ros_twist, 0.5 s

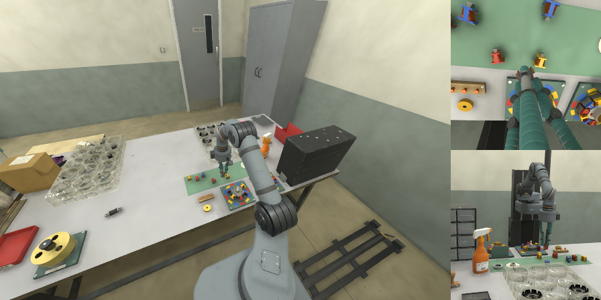R 631 -89 92, 1 -1 -100, 77 -64 1, 22. Base. Camera 19 137 820, 71 -28 -64, -37 -93 0

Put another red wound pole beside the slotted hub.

twist: {linear: {x: -0.058, y: -0.033, z: -0.003}, angular: {x: 0.00, y: 0.00, z: -1.75}}
gripper: {position: 0.000}
cmd_vel: {linear: {x: 0.000, y: 0.000}, angular: {z: 0.000}}
